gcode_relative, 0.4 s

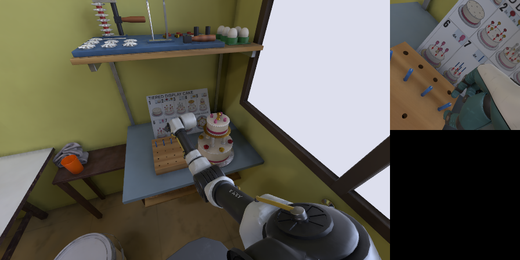R 668 -305 99, 7 0 -100, 99 -8 7, 13, tips 15 27 124, 15 66 125, 7 43 74, -10 40 66, -22 39 60. Base. Head -32 40. Camera 66 -49 699, 65 -40 -65, -53 -85 0

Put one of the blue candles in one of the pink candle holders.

G91 G1 X0.4 Y0.5 Z-11.6 A0.0 B0.0 C0.0 S4.7
M100 (thumb) 0.1 2.7 0.0
M100 (index) 0.1 -4.1 0.5
